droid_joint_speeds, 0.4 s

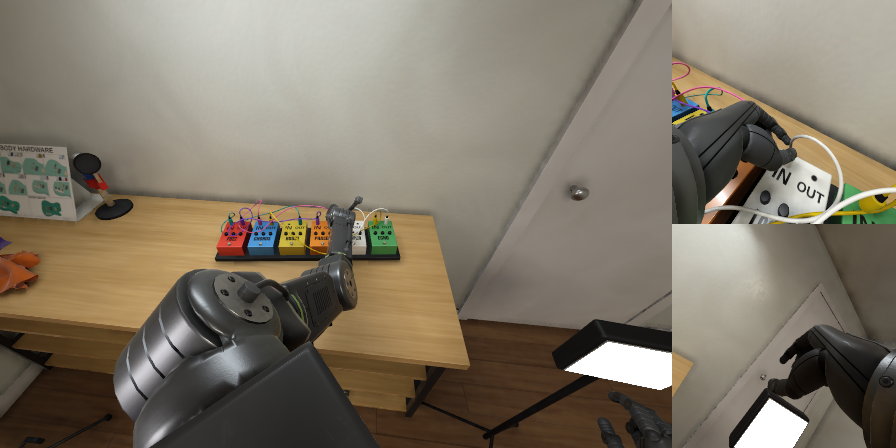R joints 55 60 -94 138 -49 -48 104, 442 -60 331, 68 46 -57, 47 32 82, 15, tips 13 20 105, 13 59 105, 5 36 62, -8 34 55, -18 32 50. L joints 39 16 56 46 -39 -27 77, 564 657 115, 69 15 -71, 21 -98 0, 0, tips 13 -30 103, 14 -48 104, 5 -37 58, -8 -34 50, -18 -34 46. Torso joints 858. Base. Head 54 42. Camera 104 71 735, 43 61 -67, 81 -58 0

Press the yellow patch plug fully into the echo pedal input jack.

[0.00, -0.01, 0.00, -0.01, 0.01, 0.00, -0.01, 0.82, 0.000, 0.000, 0.000, 0.000, 0.000, 0.000, 0.000, 0.000, 0.000, 0.000, 0.000, 0.000, 0.000, 0.000, 0.000, -0.18, -0.01, -0.27, 0.51, 0.71, -0.53, -0.79, 0.84, 0.000, 0.005, 0.002, -0.002, -0.005, 0.002, 0.000, 0.000, 0.000, 0.000, 0.000, 0.003, 0.000, 0.000, 0.000, 0.001, 0.000, 0.000, 0.000, 0.00, 0.00]
